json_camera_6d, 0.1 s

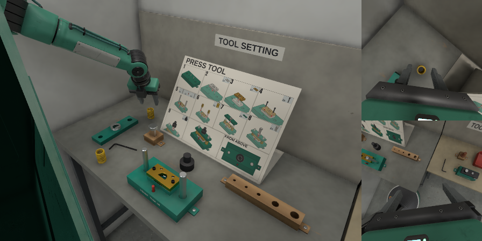R 284 143 244, 7 51 85, 99 8 -13, 110. L -130 -79 958, 9 54 84, 98 11 -18, 52. Base. Camera 555, 0 -83 -56
{"right": {"position": [0.284, 0.143, 0.244], "rotation": [0.135, -0.853, 0.504, 0.989, 0.082, -0.126], "gripper": 0.110}, "left": {"position": [-0.130, -0.079, 0.958], "rotation": [0.184, -0.835, 0.518, 0.978, 0.105, -0.179], "gripper": 0.052}, "base": [0.000, 0.000, 0.000]}

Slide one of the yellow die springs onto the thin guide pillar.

{"right": {"position": [0.284, 0.143, 0.244], "rotation": [0.135, -0.854, 0.503, 0.989, 0.083, -0.125], "gripper": 0.110}, "left": {"position": [-0.129, -0.075, 0.960], "rotation": [0.185, -0.838, 0.513, 0.978, 0.107, -0.178], "gripper": 0.052}, "base": [0.000, 0.000, 0.000]}
